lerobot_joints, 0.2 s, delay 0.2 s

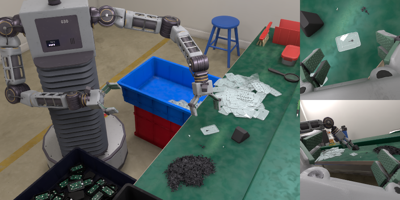R joints 19 8 -52 99 -79 12 -47, 506 245 163, 38 90 20, 84 -25 -49, 112. L joints 29 77 -28 83 -105 62 7, 622 643 91, 47 5 -88, 11 -99 1, 108. Torso joints 262. Camera 1664 188 1023, -78 14 -61, 20 98 -3
{"right_j1.pos": 19.5, "right_j2.pos": 8.0, "right_j3.pos": -51.7, "right_j4.pos": 98.8, "right_j5.pos": -79.4, "right_j6.pos": 12.4, "right_j7.pos": -47.2, "right_grip.pos": 100, "left_j1.pos": 28.8, "left_j2.pos": 76.7, "left_j3.pos": -28.4, "left_j4.pos": 83.3, "left_j5.pos": -104.8, "left_j6.pos": 61.6, "left_j7.pos": 7.0, "left_grip.pos": 96, "t1.pos": 261.7}

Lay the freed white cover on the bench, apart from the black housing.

{"right_j1.pos": 19.6, "right_j2.pos": 8.0, "right_j3.pos": -51.7, "right_j4.pos": 98.6, "right_j5.pos": -79.5, "right_j6.pos": 12.4, "right_j7.pos": -47.1, "right_grip.pos": 100, "left_j1.pos": 25.4, "left_j2.pos": 83.9, "left_j3.pos": -27.2, "left_j4.pos": 89.5, "left_j5.pos": -100.1, "left_j6.pos": 60.4, "left_j7.pos": 10.2, "left_grip.pos": 100, "t1.pos": 261.7}
